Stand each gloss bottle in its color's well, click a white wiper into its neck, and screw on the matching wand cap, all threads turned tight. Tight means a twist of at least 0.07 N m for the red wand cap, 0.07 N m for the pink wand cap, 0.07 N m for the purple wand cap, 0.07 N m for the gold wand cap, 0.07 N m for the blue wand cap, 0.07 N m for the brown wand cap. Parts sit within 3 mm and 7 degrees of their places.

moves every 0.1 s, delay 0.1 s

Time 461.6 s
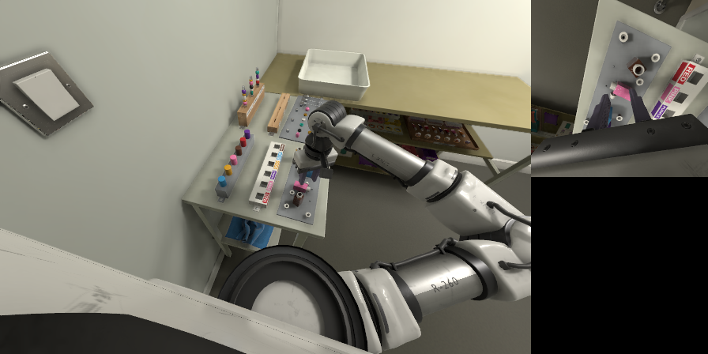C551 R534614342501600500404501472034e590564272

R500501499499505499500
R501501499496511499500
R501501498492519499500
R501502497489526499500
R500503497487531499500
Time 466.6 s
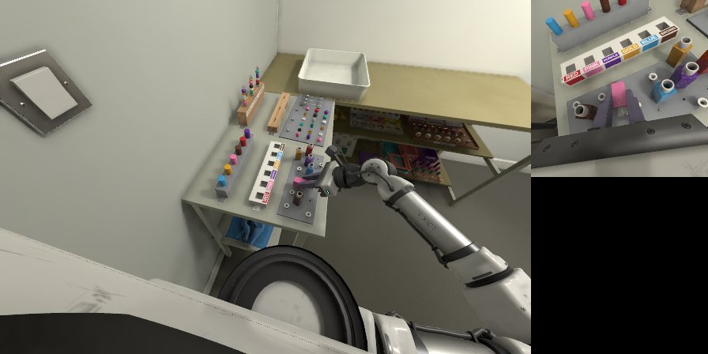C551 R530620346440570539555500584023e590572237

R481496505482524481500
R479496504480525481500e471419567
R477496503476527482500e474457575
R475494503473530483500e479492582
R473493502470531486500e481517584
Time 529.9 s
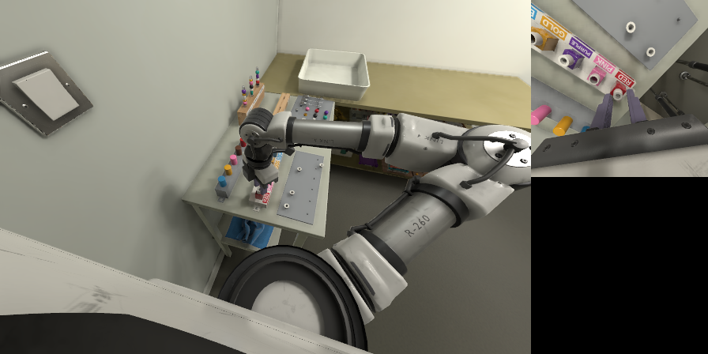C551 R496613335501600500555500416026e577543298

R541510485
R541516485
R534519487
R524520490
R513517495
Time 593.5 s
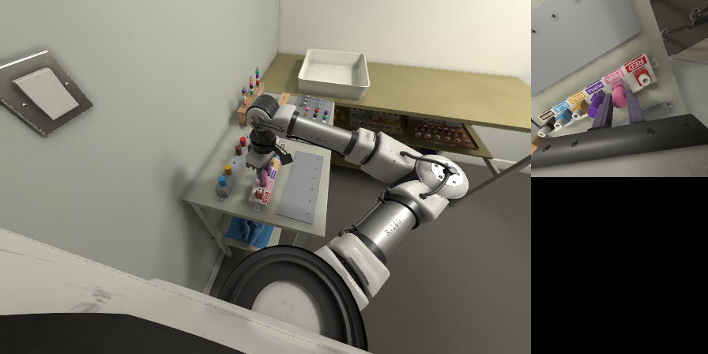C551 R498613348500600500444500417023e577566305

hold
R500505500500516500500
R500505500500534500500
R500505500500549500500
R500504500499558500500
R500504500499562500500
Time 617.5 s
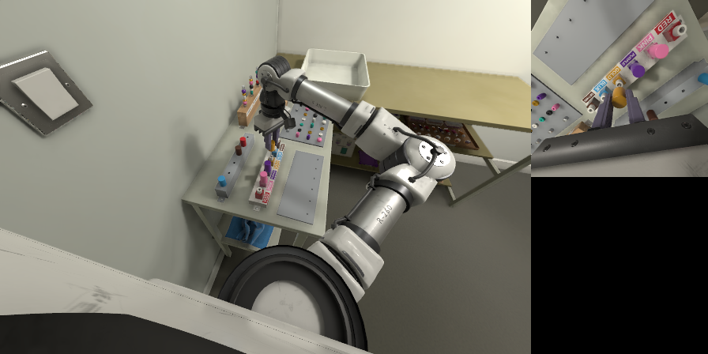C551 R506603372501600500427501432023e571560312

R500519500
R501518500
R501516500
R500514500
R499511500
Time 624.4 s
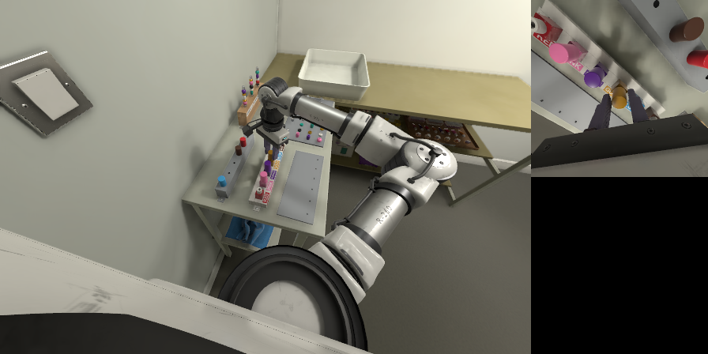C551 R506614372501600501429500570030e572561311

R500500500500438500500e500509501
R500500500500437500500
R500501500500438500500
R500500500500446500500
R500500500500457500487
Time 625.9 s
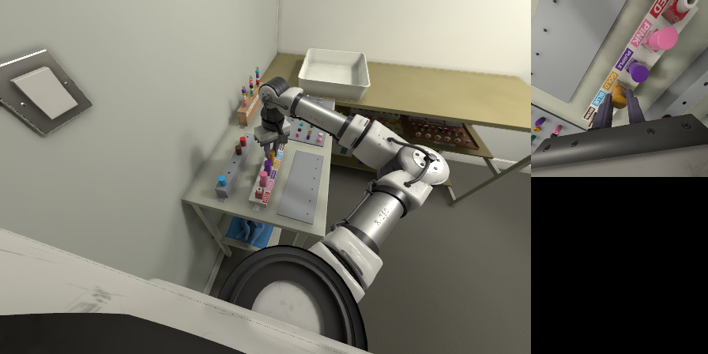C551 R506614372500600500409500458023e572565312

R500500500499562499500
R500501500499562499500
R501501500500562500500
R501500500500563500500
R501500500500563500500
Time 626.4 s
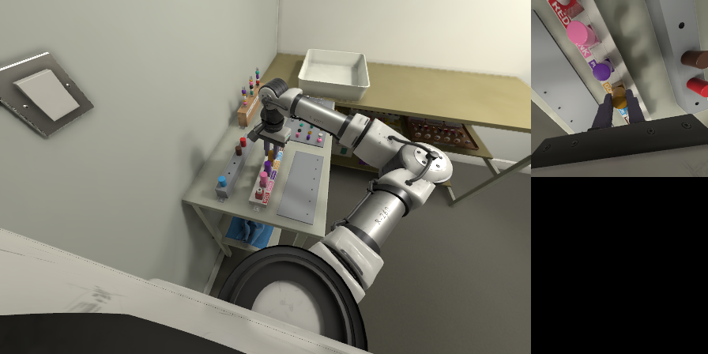C551 R506615372500600500421500561023e572563312

R500500500500563499500
R500500500500563499500
R500501500500563500500e499495500
R500501500500563500500
R500501500500563500500
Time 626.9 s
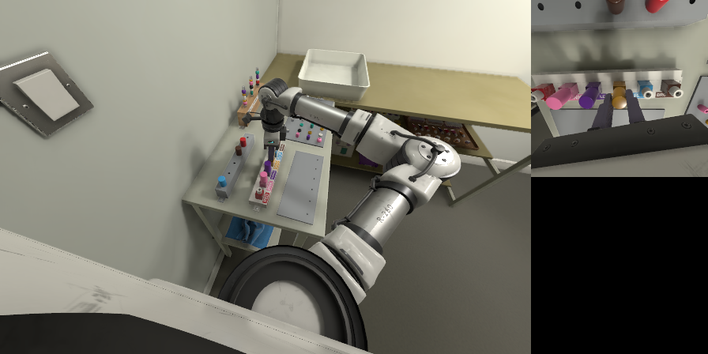C551 R506615372501600500521500598023e572559311

R500501500500562500500
R500501500500562500500
R500501500500563500500
R500501500500563500500e499493499
R500501500500563500500
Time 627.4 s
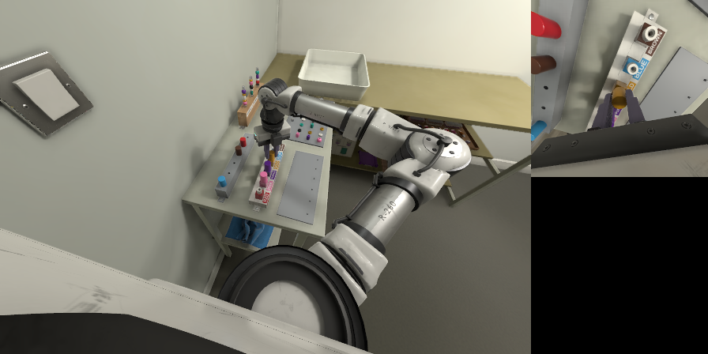C551 R506615372501600500597499525023e571554311

R500501500500563500500
R500501500500563500500
R500501500500562500500
R500501500500562500500e498491499
R500501500500563500500
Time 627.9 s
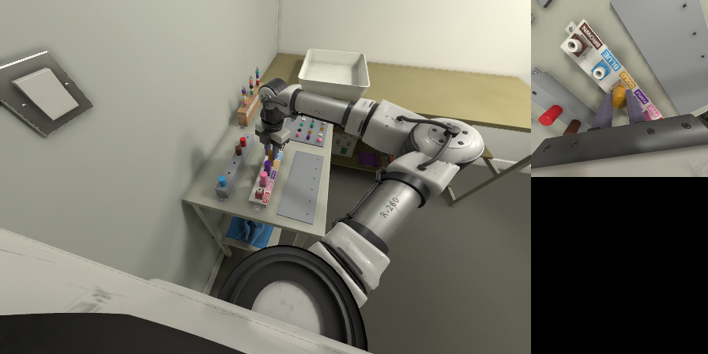C551 R506615372501600500565499424023e570549310

R500501500500563500500
R500501500500561500500
R500501500500554500500
R500501500500544500510
R500501500500526500507
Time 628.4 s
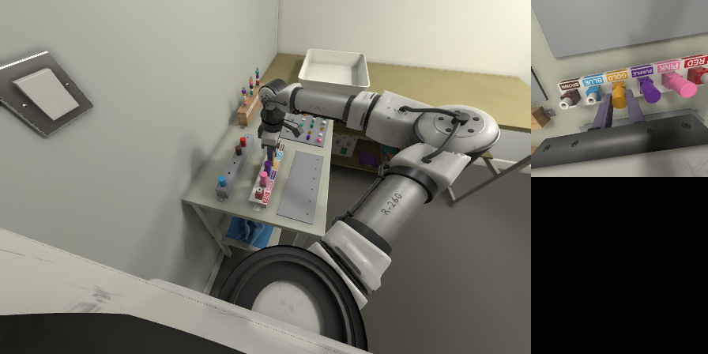C551 R506615372500600500468500405023e569542309

hold
hold
hold
hold
hold
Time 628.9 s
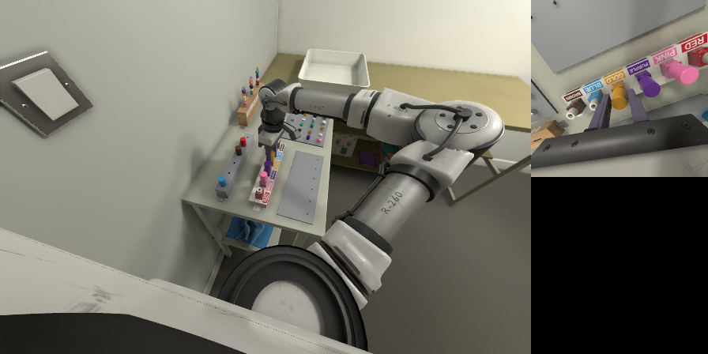C551 R506615372500600500454500411030e568541309

hold
R500500501500485500500
R500500501500468500500
R500500500500453500500
R500500500500445500500e504515502
R500500500500441499500
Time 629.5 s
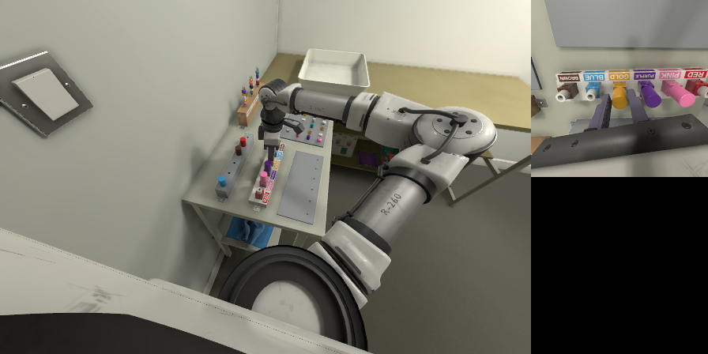C551 R506615372500600500501500400030e569543309

R500500500501440500500
R500500500500440500500
R500500500500440500500
R500500500500440500500
R500500500500439500500
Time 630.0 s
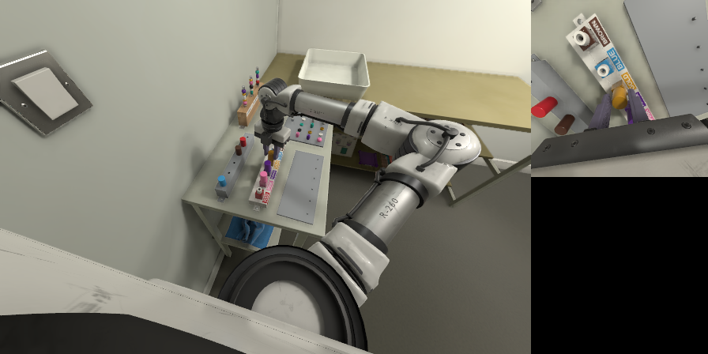C551 R506615372501600500588499453030e570550310

R500500500500439500500
R500500500501440500500
R500500500500440500500
R500500500500440500500
R500500501500440500500
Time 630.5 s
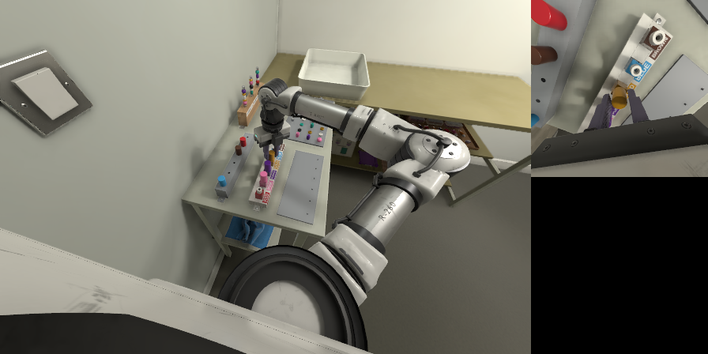C551 R506615372501600500584499555030e571555311

R500500500500440500500
R500500499500440500500
R500500500500441500500
R500500500500448500500
R500500500500458500487
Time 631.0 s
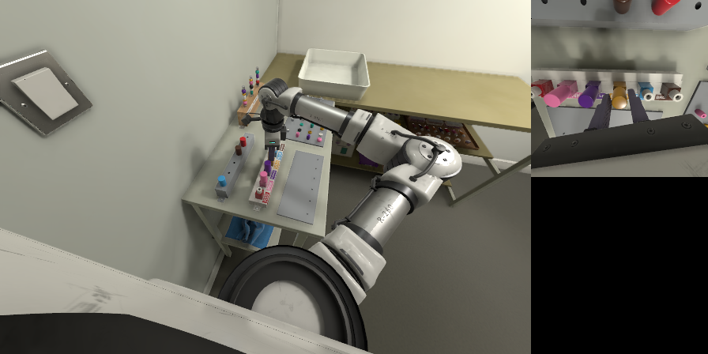C551 R506615372501600500494500600030e572559311

R500500500500475500500
hold
hold
R500500500500503500500
R500500500500516500500e500501500
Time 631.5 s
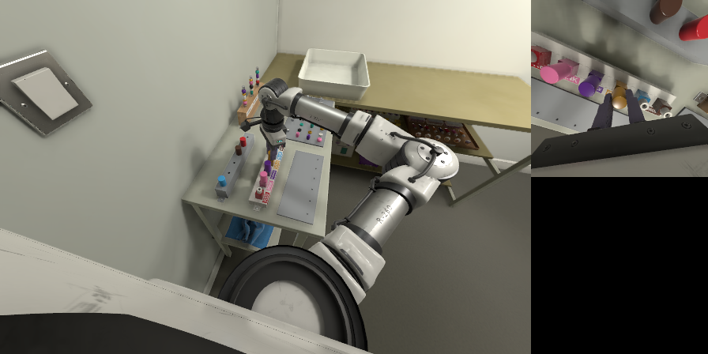C551 R506615372501600500465500593023e572560311

R500500500500531500500
R500500500500546500500
R500500500500555500500
R500500500500559500500e500496500
R500500500500560500500
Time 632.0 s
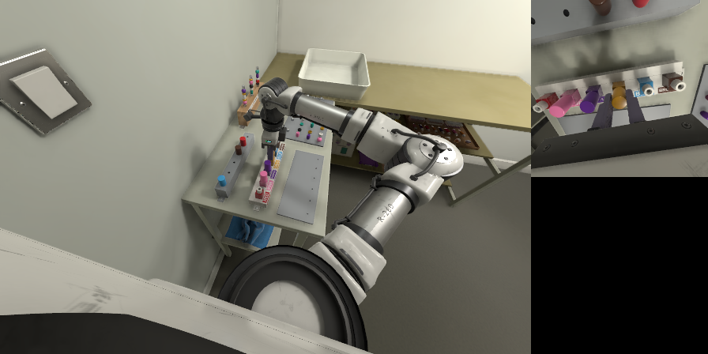C551 R506614372501600500533500594023e572558311

R500500500500560500500
R500501500500560500500
R500500500500560500500
R500500500500560500500
R500500500500560500500
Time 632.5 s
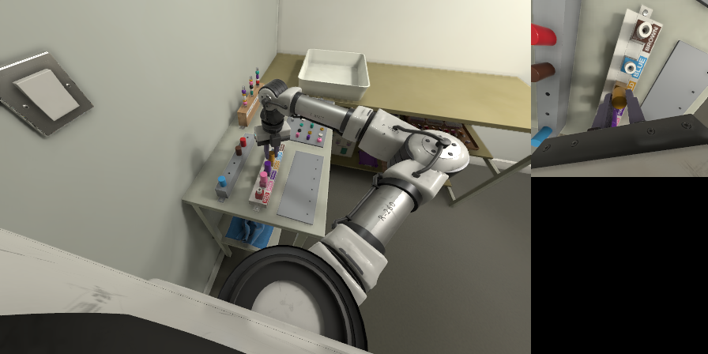C551 R506615372501600500599499516023e571555311

R500500500500561500500
R500500500500561500500
R500500500500560500500e498491499
R500500500500560500500
R500500500500560500500
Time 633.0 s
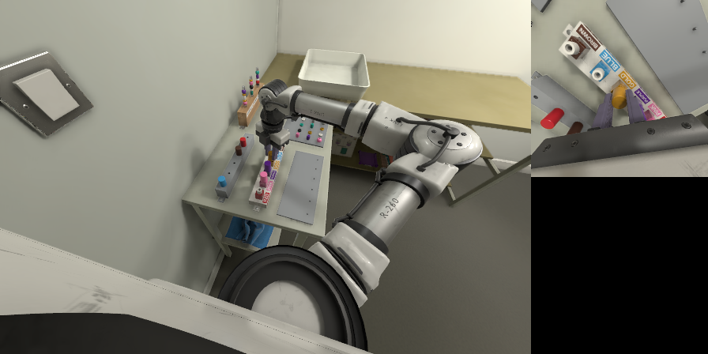C551 R506615372501600500562500421023e571550310

R500500500500561500500
R500500500500561500500
R500500500500554500504
R500500500500544500500e497492499
R500500500500526500500
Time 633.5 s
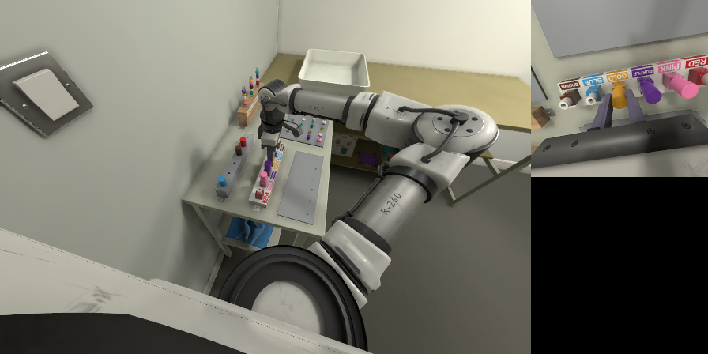C551 R506615372501600500469501405023e569543309

R501500500499512500500
hold
hold
R501500500500501500500
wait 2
R501500500500501500510
R501500500500501500509
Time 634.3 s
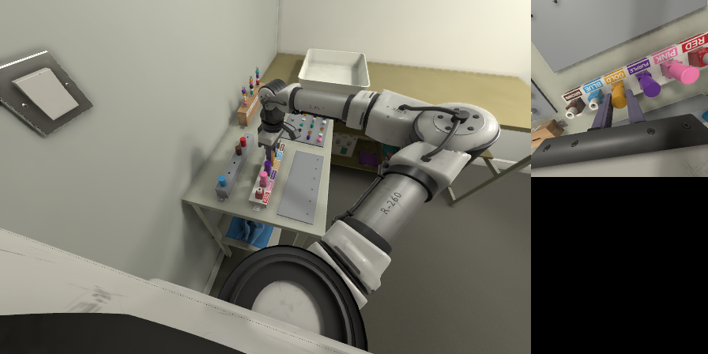C551 R506615372501600500454500411023e568542309

hold
hold
hold
R499500500
hold
hold
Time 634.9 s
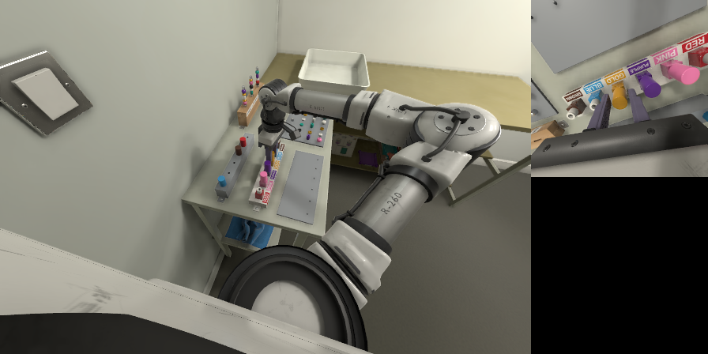C551 R506615372501600500454500411032e568542309

hold
R500497500500493500500
R500494500500484500500
R500489500500471500500
R498485501500460500500
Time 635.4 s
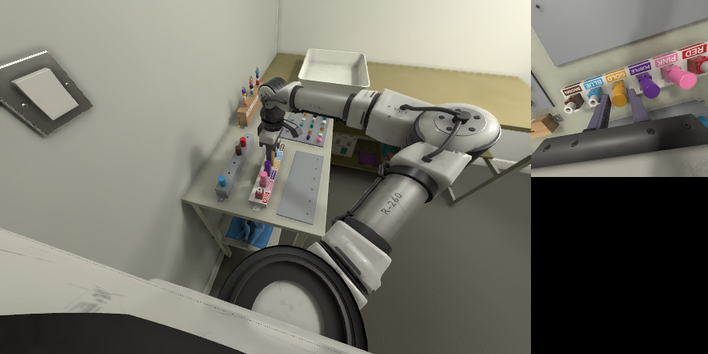C551 R506614372501600500467500405032e568542309

R493482502500452500500
R486482504500450500500
R478486506500449500500
R473490508500449500500
R470495508500449500500
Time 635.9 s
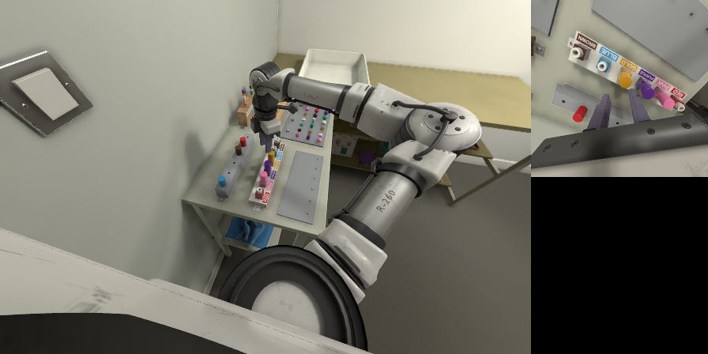C551 R499605374501600500550499414032e566544312

R469497509500449500500
R469500508500449500500
R470500508501449500500
R473501508501449500500e481513518
R476502507500449500500
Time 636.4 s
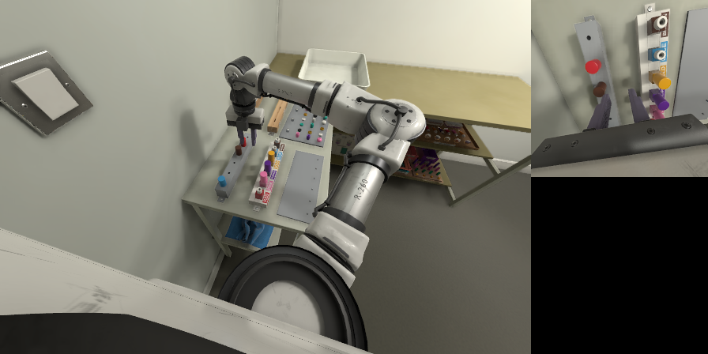C551 R484604379501600500599499487032e556548324

R479504506500451500500
R483505504500455501500
R489507503500466500500
R495509502500478500500
R498508501500489500500
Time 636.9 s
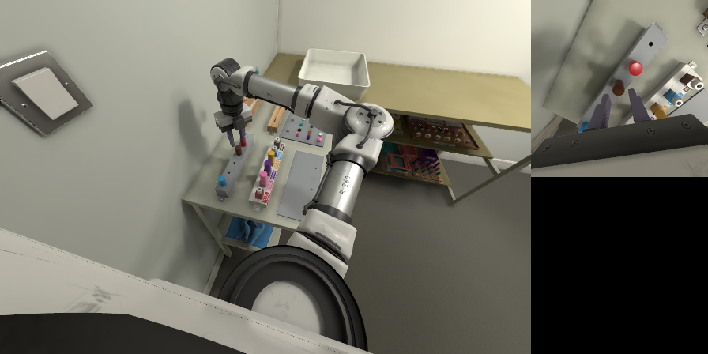C551 R475607382501600500582499558032e549554330

R499506500
hold
hold
hold
R500505500
R500511500
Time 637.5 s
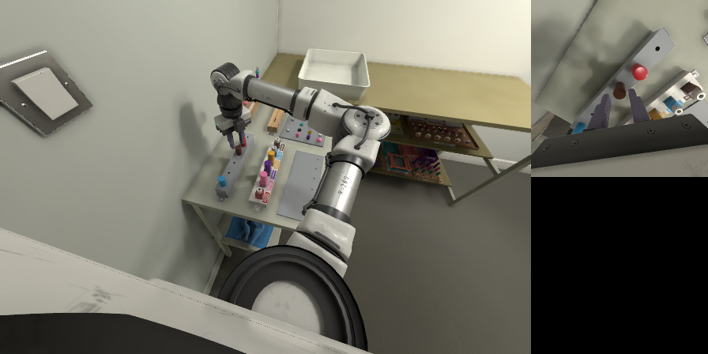C551 R475609382501600500578499563032e548555331

R500515500
R500516500
R500512500
R501506500
hold
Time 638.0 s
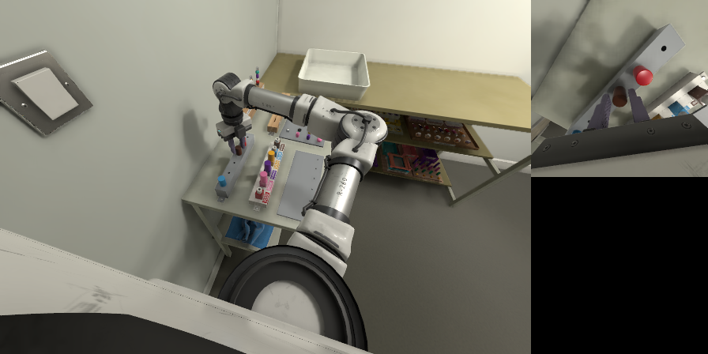C551 R475615382501600500578499563032e549558331

R500501500
R500500500500500500487
R500500500
hold
hold
hold
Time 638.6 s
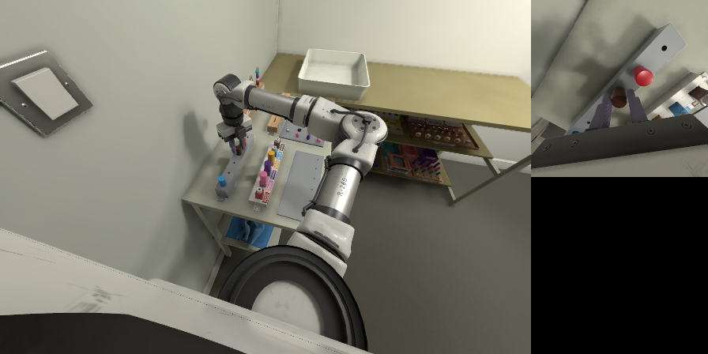C551 R475616382501600500578499563024e549559331

hold
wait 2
R500496500500492500500
R500490500500482500500
R500481500500468500500
R500474500500457500500
